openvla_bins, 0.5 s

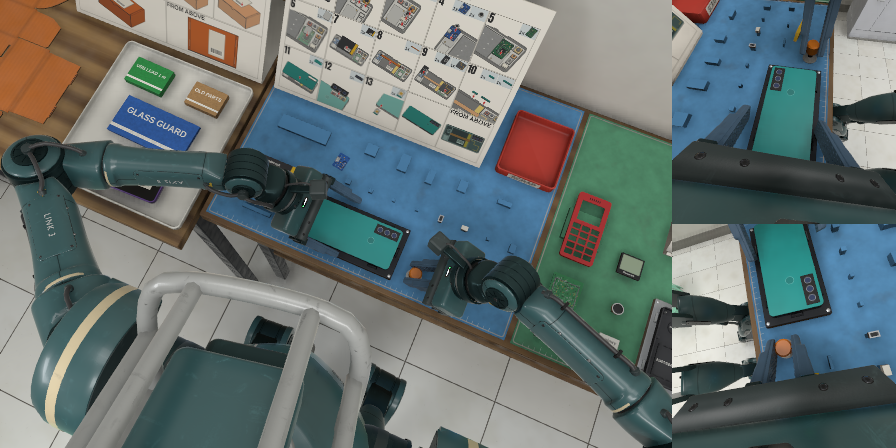R 135 86 939, -51 1 86, 41 -88 26, 20. L 10 1 954, 70 37 62, -40 91 -10, 90. Base. Camera 949, -1 -29 -96

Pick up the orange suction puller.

101 101 98 128 128 128 0 128 128 128 128 128 128 209 128 128 128
